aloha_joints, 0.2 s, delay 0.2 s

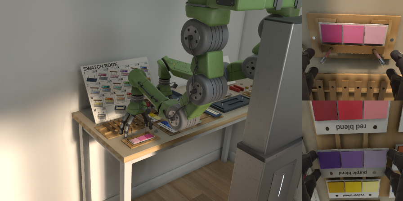R joints -16 16 38 39 143 113 -22, 573 -54 31, 0 0 -100, -100 -2 0, 116, tips 18 -67 147, 18 65 147, -18 65 147, -18 -66 147. L joints 0 -12 35 84 129 136 40, 448 199 34, 0 0 -100, -3 100 0, 126, tips 18 72 146, 18 -72 146, -18 -71 147, -18 71 147. Torso joints 756. Base. Camera -585 902 711, 73 -56 -39, -59 -81 4
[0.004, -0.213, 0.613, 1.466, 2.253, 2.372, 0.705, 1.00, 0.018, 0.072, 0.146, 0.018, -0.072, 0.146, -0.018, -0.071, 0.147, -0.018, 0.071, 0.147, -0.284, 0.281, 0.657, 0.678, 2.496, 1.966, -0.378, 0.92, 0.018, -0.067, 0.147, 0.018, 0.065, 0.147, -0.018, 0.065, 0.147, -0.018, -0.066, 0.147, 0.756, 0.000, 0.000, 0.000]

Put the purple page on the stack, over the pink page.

[0.092, -0.261, 0.812, 1.433, 2.052, 2.627, 0.550, 1.00, 0.018, 0.072, 0.146, 0.018, -0.072, 0.147, -0.018, -0.071, 0.146, -0.018, 0.071, 0.146, -0.387, 0.199, 0.765, 0.773, 2.391, 2.157, -0.101, 0.80, 0.018, -0.062, 0.148, 0.018, 0.057, 0.149, -0.018, 0.057, 0.149, -0.018, -0.056, 0.149, 0.756, 0.000, 0.000, 0.000]
